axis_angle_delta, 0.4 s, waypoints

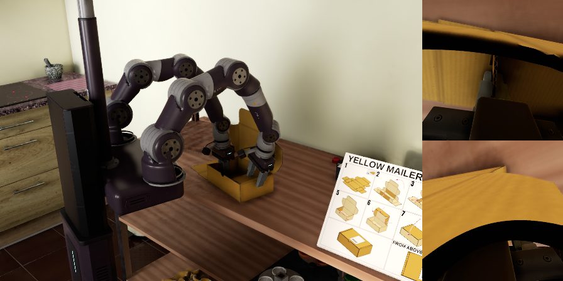R 464 -99 75, -2 36 -93, 1 -93 -36, 50. L 460 107 16, 5 0 -100, 1 -100 0, 7. Base. Camera -476 -1386 845, 47 80 -36, 85 -52 -3

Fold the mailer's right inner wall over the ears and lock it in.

right position: 0.1 0.3 -1.9; rotation: -0.98 -0.17 -0.01 17.8; gripper: 5.0
left position: 0.0 0.0 -0.6; rotation: 0.60 -0.76 0.24 0.2; gripper: 0.6
base: 0.0 0.0 0.0
